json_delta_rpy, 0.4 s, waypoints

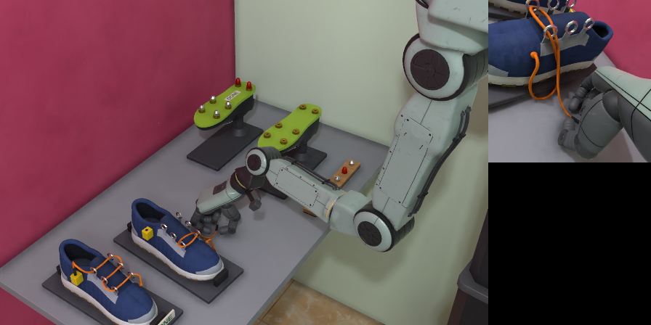R 573 52 798, -1 0 -100, 83 56 0, 6, tips 22 38 128, 24 75 130, 8 53 89, -13 49 80. Base. Camera -249 897 1928, 52 -60 -61, -76 -65 -1

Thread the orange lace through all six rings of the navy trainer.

{"arm": {"position": {"x": -0.9, "y": -0.3, "z": -1.6}, "rotation": {"roll": 0.0, "pitch": 0.1, "yaw": 0.0}, "grip": 0.00, "thumb": {"thumb_x": 0.0, "thumb_y": 4.0, "thumb_z": 0.0}, "index": {"index_x": 0.0, "index_y": -5.0, "index_z": 0.0}, "middle": {"middle_x": 0.5, "middle_y": -0.2, "middle_z": -0.4}, "ring": {"ring_x": 0.0, "ring_y": 0.0, "ring_z": 0.1}}, "base": {"forward": 0.1, "left": 0.0, "turn_left": 0.0}}
